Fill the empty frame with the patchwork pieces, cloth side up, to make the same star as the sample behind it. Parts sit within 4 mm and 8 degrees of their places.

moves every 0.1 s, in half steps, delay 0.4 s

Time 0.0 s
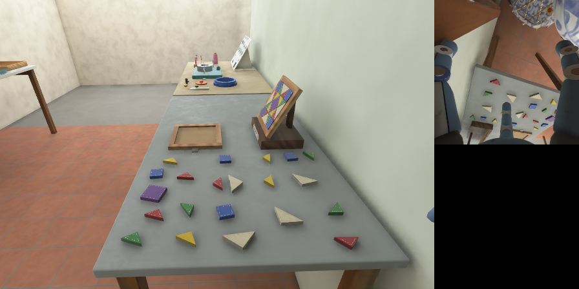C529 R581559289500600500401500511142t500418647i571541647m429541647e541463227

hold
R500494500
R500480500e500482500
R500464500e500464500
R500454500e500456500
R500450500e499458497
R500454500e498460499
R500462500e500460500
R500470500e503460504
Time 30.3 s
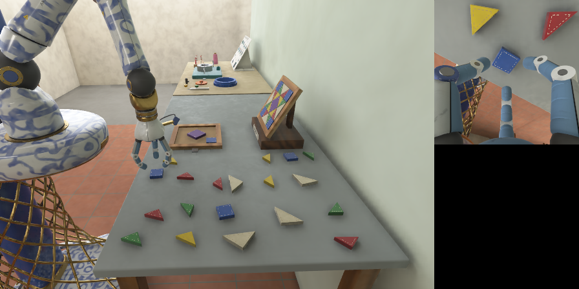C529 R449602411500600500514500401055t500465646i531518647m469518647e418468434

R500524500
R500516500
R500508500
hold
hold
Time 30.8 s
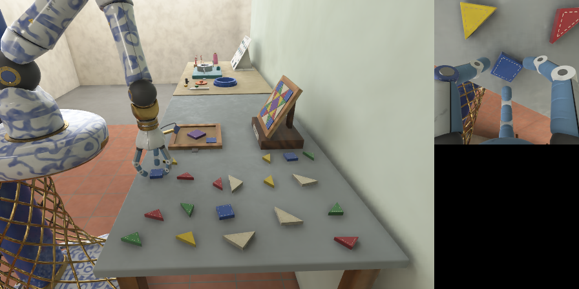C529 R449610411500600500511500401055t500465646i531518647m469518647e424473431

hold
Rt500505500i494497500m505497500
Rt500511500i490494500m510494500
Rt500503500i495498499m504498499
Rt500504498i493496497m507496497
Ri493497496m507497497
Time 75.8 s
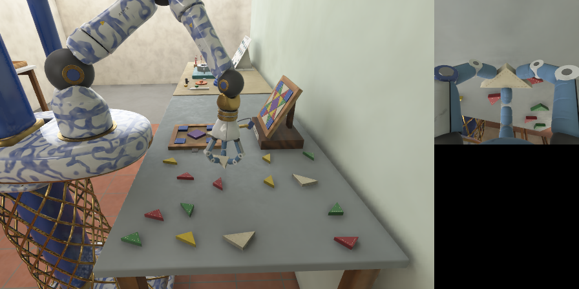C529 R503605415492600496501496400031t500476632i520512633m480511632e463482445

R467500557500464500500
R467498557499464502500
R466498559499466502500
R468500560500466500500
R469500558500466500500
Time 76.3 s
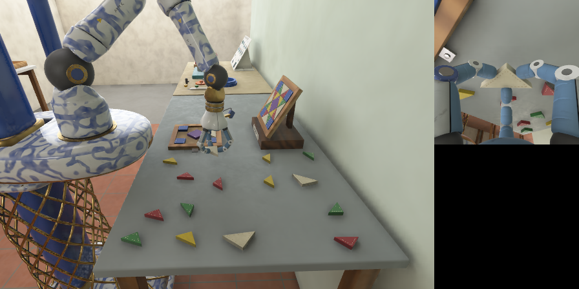C529 R494605431494600493534496406031t500476632i520512633m480511632e453477453

R467500557499464502500
R468500560499464502500
R471502555499466502500
R476508546499466502500
R482512534499470502500
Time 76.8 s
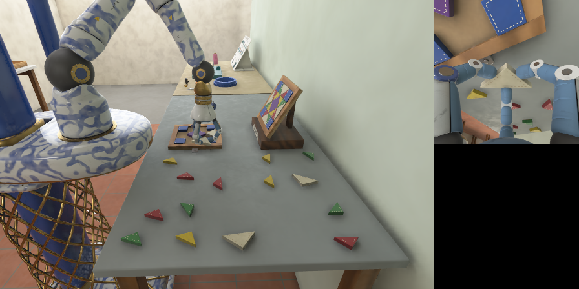C529 R485605447496600491563495423031t500476632i520512633m480511632e443474458

R489512521499478502500
R493508510500488500500
R496504503500496500500i497497498m503498499
R500500500
hold
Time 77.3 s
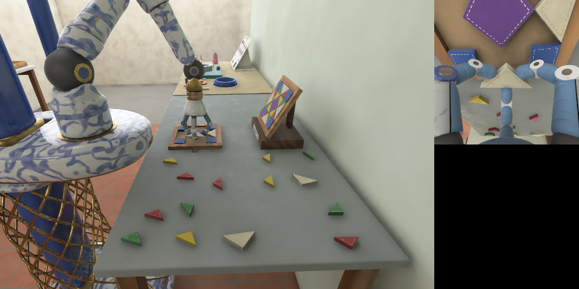C529 R478606460498599488585495447031t500476632i520512633m480511632e437475464

hold
hold
R500508500
R501518498501502498500
R501520498
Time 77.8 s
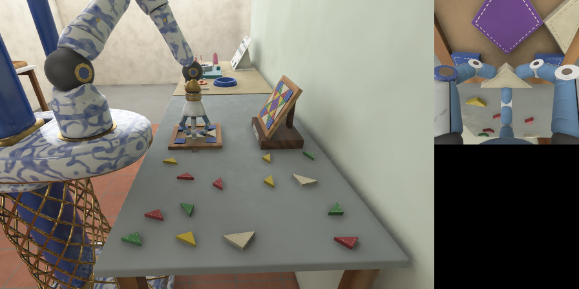C529 R477607462499599488588495452031t500476633i521511633m480511633e436475465

R500518500
R500514500
R501508498
R501504498
hold
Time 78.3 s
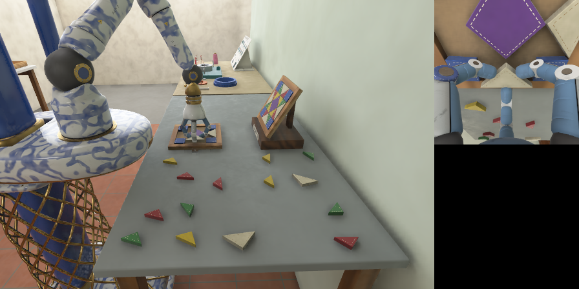C529 R477611461499599488587495451031t500476633i521511633m480511633e438477465

Ri496499498m503497498
hold
Ri497499498m502498498
Rt500501500i499499500m501500500
Rt500499500i501500500m500501500
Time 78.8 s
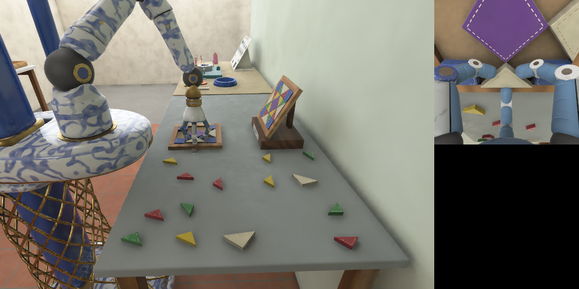C529 R477613461499599489587495451031t500476633i521511633m480511633e440479466

Rt500498500i502501500m499501500
Rt500497500i502501500m498501500
Rt500497500i503502500m497502500
Rt500497500i503502500m497502500
hold
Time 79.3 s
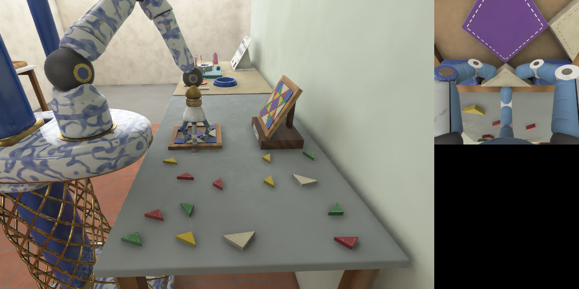C529 R477613461499599489587495451032t500475633i521511633m479511633e440478466

Rt500498500i502501500
hold
R498498499
R498492499
R501482498500502500500m499500500
R505476482500506500500t500501500
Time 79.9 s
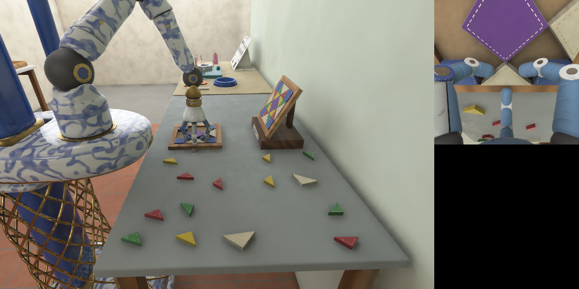C529 R477613461499599489587495451041t500471632i525513633m476514633e440478466

R510472464501512498500
R517476441504518497500i499501500
R522480421504520497500
R527486406501522498500m500501500e533486454
R529492398501522498500e541492452
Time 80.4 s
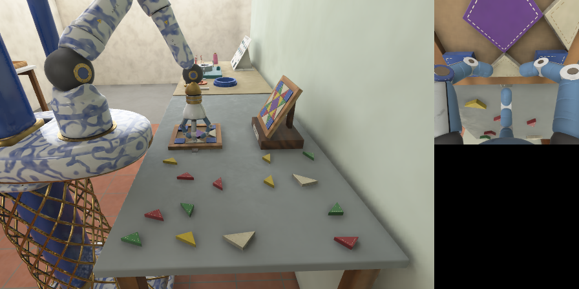C529 R478609459499599489586495449042t500471633i525514633m475514633e439476464

R531498394501522498500e546496443
R529500393501522498500e547498437
R529500393501522498500e545502436
R531500394501520498500e543504437
R532500392504520497500e540508437
